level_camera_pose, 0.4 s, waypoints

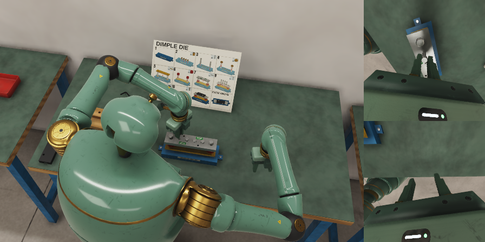R 314 1181 677, 0 100 0, 100 0 3, 49. L -8 1211 864, 0 100 0, 64 0 76, 15. Base. Camera 1352, 0 79 61, 100 0 0
R579795419500600500600500503049 L498803466500600500564500576015 B500500500

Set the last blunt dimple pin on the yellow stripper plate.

L498809466500600501565500576000
